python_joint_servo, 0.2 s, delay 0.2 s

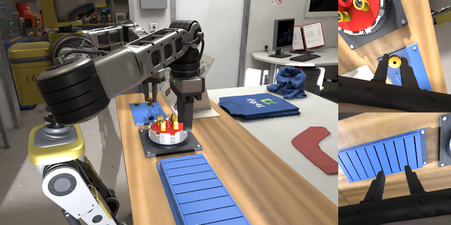R joints 79 102 -63 132 102 -100 43, 261 -384 202, 1 0 -100, 19 98 0, 40. L joints 95 22 -95 119 -87 85 -42, 320 29 127, 0 1 -100, -67 75 1, 23. Torso joints 434. Base. Camera -13 -915 468, 37 85 -37, 91 -41 -2
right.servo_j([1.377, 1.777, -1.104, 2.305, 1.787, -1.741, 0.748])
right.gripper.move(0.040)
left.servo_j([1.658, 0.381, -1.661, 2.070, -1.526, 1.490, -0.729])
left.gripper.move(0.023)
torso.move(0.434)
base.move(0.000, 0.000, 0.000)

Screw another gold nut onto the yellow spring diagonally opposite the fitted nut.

right.servo_j([1.378, 1.778, -1.104, 2.304, 1.789, -1.742, 0.747])
left.servo_j([1.668, 0.093, -1.662, 1.853, -1.501, 1.470, -0.360])
left.gripper.move(0.000)
